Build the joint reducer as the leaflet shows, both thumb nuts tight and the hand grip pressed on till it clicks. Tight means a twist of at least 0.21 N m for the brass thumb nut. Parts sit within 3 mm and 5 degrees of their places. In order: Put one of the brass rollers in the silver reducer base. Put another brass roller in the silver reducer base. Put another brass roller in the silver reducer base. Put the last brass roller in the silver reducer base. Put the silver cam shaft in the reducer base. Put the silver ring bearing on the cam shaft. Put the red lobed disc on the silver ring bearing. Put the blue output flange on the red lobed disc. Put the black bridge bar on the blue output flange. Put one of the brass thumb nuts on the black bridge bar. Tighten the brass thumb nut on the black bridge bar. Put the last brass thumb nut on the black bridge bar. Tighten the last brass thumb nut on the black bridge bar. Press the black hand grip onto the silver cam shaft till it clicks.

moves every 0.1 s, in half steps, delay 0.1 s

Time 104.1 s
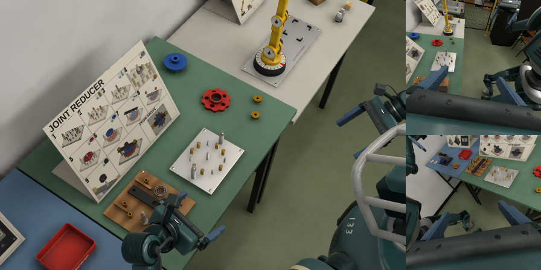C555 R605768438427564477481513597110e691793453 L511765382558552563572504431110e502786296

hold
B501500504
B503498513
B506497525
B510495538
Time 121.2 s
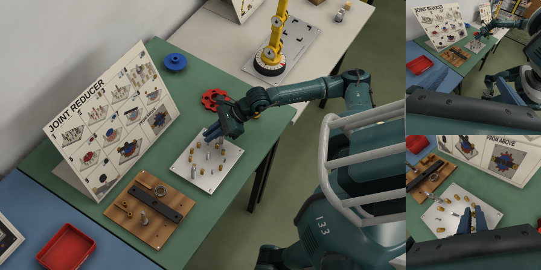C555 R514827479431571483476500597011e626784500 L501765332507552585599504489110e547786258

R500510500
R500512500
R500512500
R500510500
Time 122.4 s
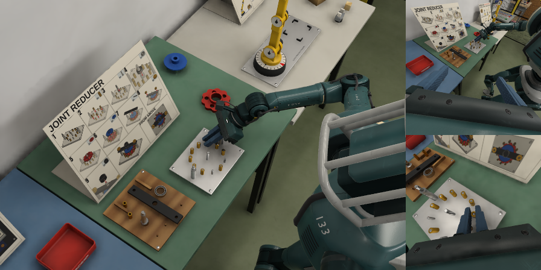C555 R514834479431571483476500597011e626788498 L501765332507552585599504489110e547786258

R500504500501500498514
R500504500501500498508
R500500500
hold
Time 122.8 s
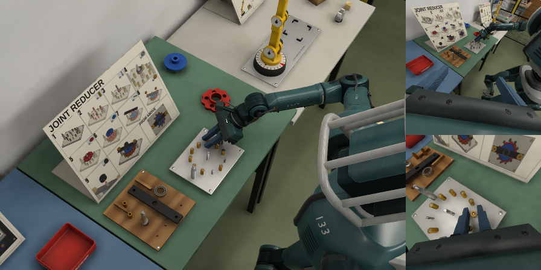C555 R514834479432571483476500597019e626788498 L501765332507552585599504489110e547786258

R500486500
R498464499
R491452491
R478452481499498502500
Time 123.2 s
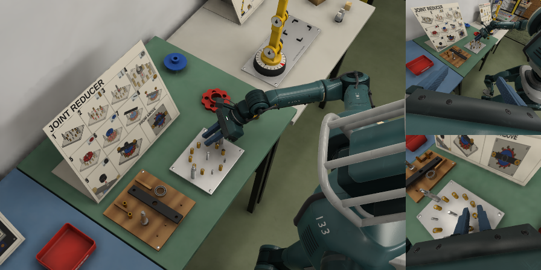C555 R514829479432571483476500597019e626786499 L501765332507552585599504489110e547786258

R459464464498496504517
R439478445498494505500
R428488431498492505500
R423492427498492505500
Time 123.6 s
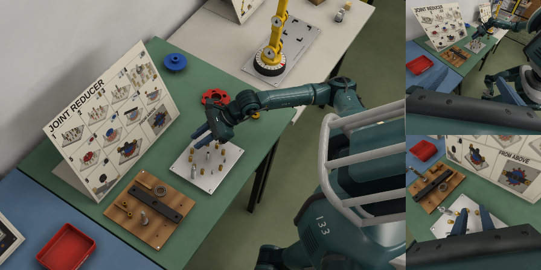C555 R503822469430569480473500596032e617792498 L501765332507552585599504489110e547786258

R421494426498492505500
R423496427498492505500
R423496427499492506500
R423496427499492506500
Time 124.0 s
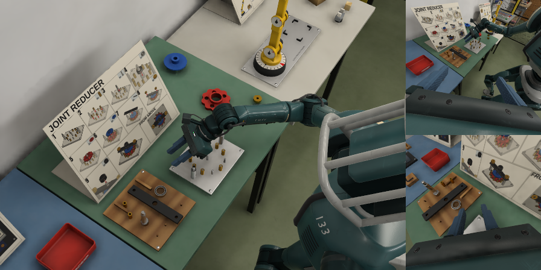C555 R486821453429566475467501594036e597804490 L501765332507552585599504489110e547786258

R423496427498492505500
R425496427498492505500
R425496427498494505500
R426496430498494505500
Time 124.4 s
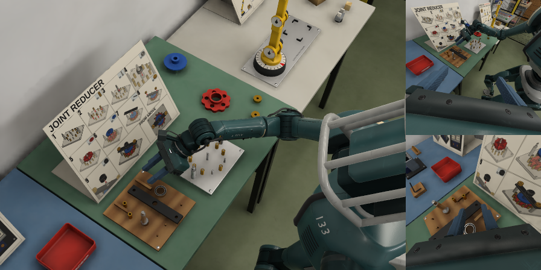C555 R469820437429563469461500592036e578808478 L501765332507552585599504489110e547786258

R432502437499494506500
R441514445498494505500
R458524462498496504500
R478530480
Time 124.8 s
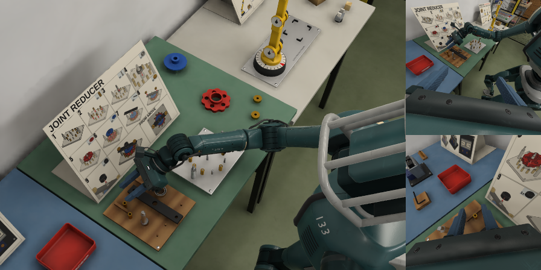C555 R454822424428560465457500590036e564808467 L501765332507552585599504489110e547786258

R492526494499500502500
hold
hold
R502500501
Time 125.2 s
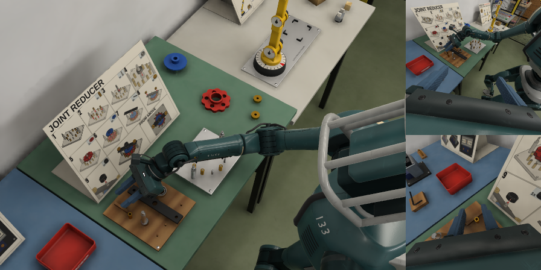C555 R452826422428559465456500590036e562808464 L501765332507552585599504489110e547786258

hold
hold
hold
R503516503500500500489
R505530504
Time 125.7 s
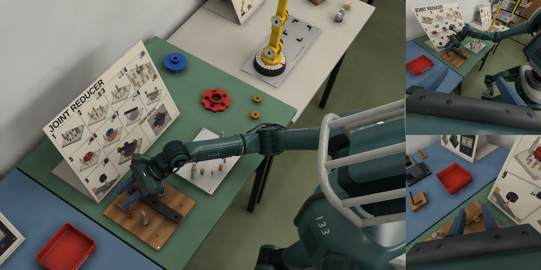C555 R453826422427559465456500590036e563809464 L501765332507552585599504489110e547786258

R503538503
R502536501
R502524501
R500510500
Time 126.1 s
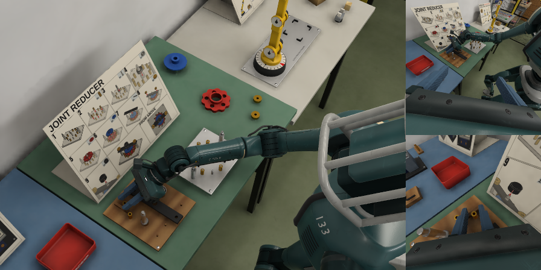C555 R453834423427559465456500590025e565810463 L501765332507552585599504489110e547786258

hold
hold
R500500500500500500475
hold
hold
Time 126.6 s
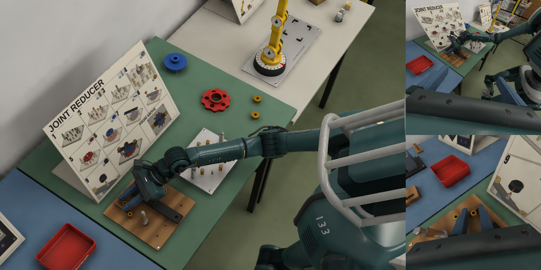C555 R453834423427559465456500590025e565811463 L501765332507552585599504489110e547786258

hold
hold
hold
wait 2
R502474501
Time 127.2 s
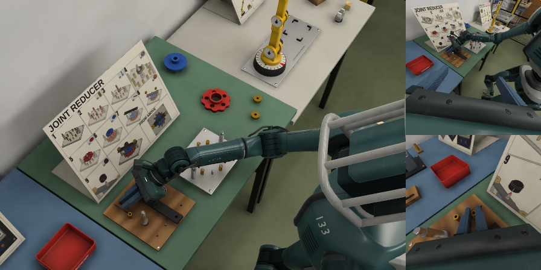C555 R453834423427559465456500590010e565811463 L501765332507552585599504489110e547786258

R504448502
R512430507
R527428514
R548438521
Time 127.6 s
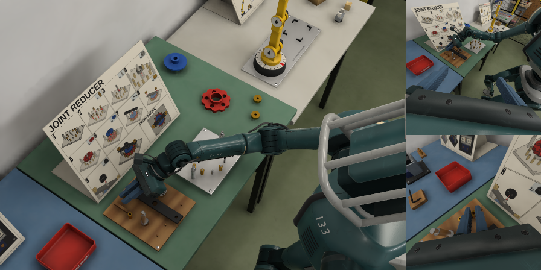C555 R455825423427559465456500590010e564809466 L501765332507552585599504489110e547786258

R564456528
R578472537
R589488542
R595498542498500499500e588502548
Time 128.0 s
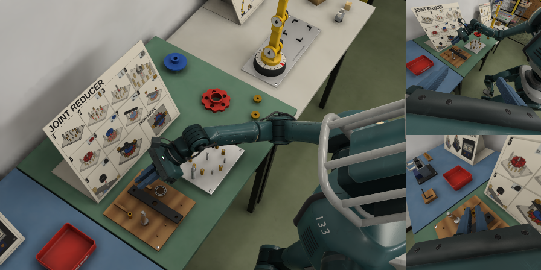C555 R468814429427559465456499590010e573808476 L501765332507552585599504489110e547786258

R595500542
R594500544
R594502544
R594502544
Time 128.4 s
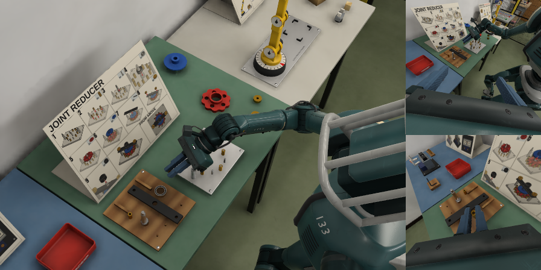C555 R489814439427559465457500590010e594806487 L501765332507552585599504489110e547786258

R592502543
R585512540
R575526533
R555542524
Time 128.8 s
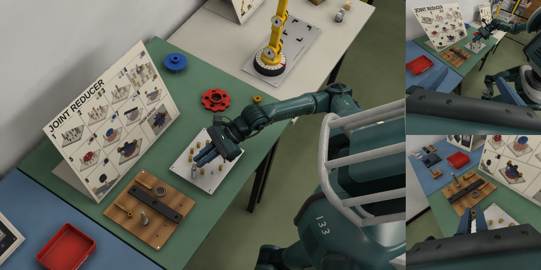C555 R509815448427559465456499590010e617794497 L501765332507552585599504489110e547786258

R535552515
R517548510
R507536503
R502520501
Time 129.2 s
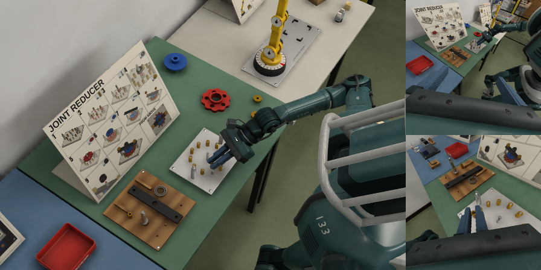C555 R518824451427559465456500590010e628788498 L501765332507552585599504489110e547786258

hold
R500502500
hold
hold
hold
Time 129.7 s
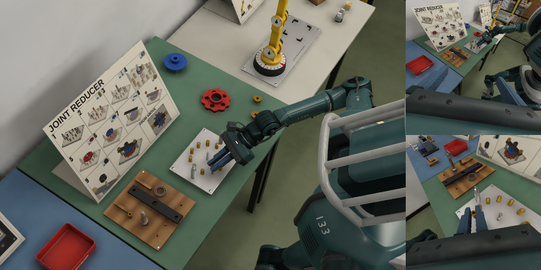C555 R518827451427559465456500590010e628789497 L501765332507552585599504489110e547786258

hold
R500504500
R500508500
R500510500
R500510500
R502512501
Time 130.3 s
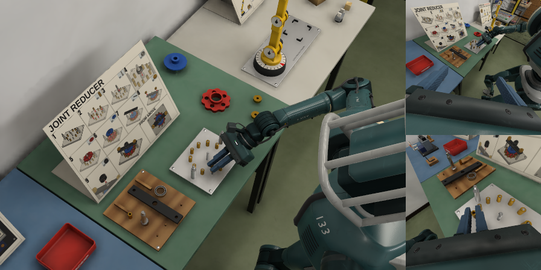C555 R518828451427559465456499590010e628790496 L501765332507552585599504489110e547786258

R502518501
R500502500
hold
hold
